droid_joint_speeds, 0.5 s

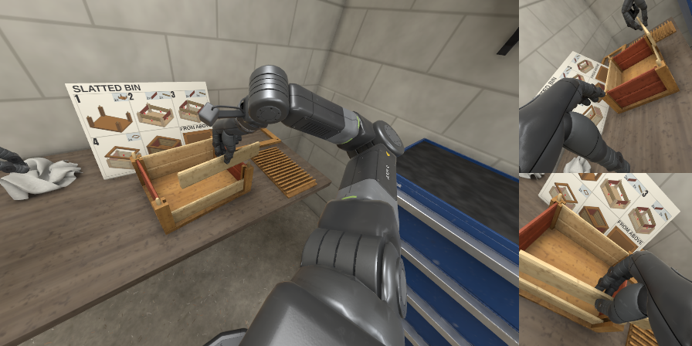R joints -29 94 67 134 79 -89 61, 394 -347 191, 3 2 -100, 97 -25 3, 3, tips 14 37 125, 24 55 126, 6 56 125, -10 42 56, -22 42 51. L joints 88 21 -45 69 105 -82 -44, 578 21 213, 1 -35 -94, -2 94 -35, 96, tips 15 12 123, 21 -106 124, 4 -106 125, -13 -107 122, -28 -104 102. Torso joints 185. Base. Head -54 36. Camera 125 -73 475, 37 -66 -65, -80 -58 13

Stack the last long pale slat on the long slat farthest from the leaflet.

[-0.11, 0.19, -0.13, 0.06, -0.15, 0.18, 0.27, 1.00, 0.000, 0.000, 0.000, 0.000, 0.000, 0.000, 0.000, 0.000, 0.000, 0.000, 0.000, 0.000, 0.000, 0.000, 0.000, 0.00, 0.00, 0.00, 0.01, 0.00, 0.00, 0.00, 0.00, 0.000, 0.000, 0.000, 0.000, 0.000, 0.000, 0.000, 0.000, 0.000, 0.000, 0.000, 0.000, 0.000, 0.000, 0.000, 0.000, 0.000, 0.000, 0.000, 0.00, 0.00]
